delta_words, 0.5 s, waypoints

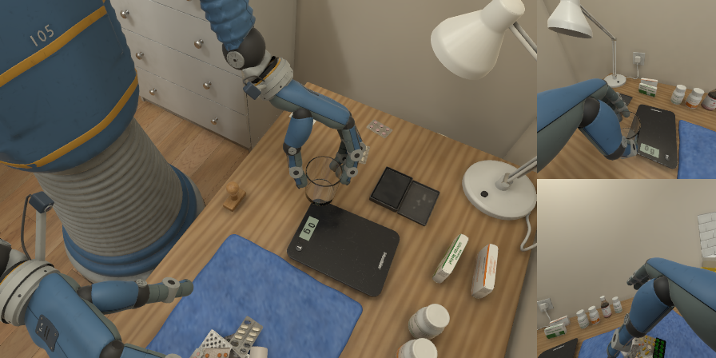R -121 580 121, 81 57 12, 38 -37 -85, 154, tips 26 -17 196, 37 167 199, 7 168 200, -22 168 194. L 108 679 468, 6 88 -47, -99 -1 -15, 68, tips 26 -27 198, 37 -121 200, 7 -121 200, -22 -115 194. Camera 809, -2 83 56, 100 2 0

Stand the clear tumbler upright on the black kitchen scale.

R right 0 tipaway 0 L right 48 down 2 near 91 tipnear 1 ccw 9 tipright 1 close 15t501484498i500510499m500506499r500499500
